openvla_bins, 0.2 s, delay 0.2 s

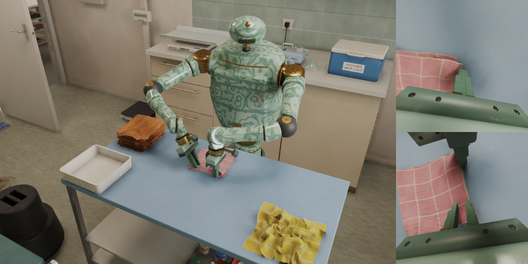R -6 151 1630, 45 86 23, -49 46 -74, 17. L 80 193 1568, 1 85 53, -48 46 -74, 0. Base. Camera 1001, -2 -85 -52

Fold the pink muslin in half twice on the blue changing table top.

128 121 124 135 133 134 50 128 128 128 128 128 128 0 128 128 128
